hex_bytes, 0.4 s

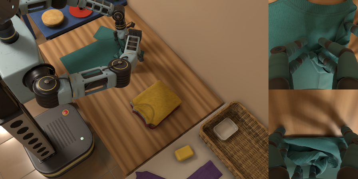R 46 1112 826, -2 100 4, -81 0 -59, 108, tips 19 -62 131, 19 62 131, -19 62 131, -19 -62 131. L 3 1100 922, 15 97 -21, 57 -26 -78, 19, tips 19 17 131, 19 -18 131, -19 -20 131, -19 18 131. Base. Camera 1128, 5 87 50, 100 -6 0

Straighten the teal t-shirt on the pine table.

80080080080080080007F8008008008008008008008008008008008007FF7FD7FB800800800F778007AF80080084A80080083B8008007B6800800800800
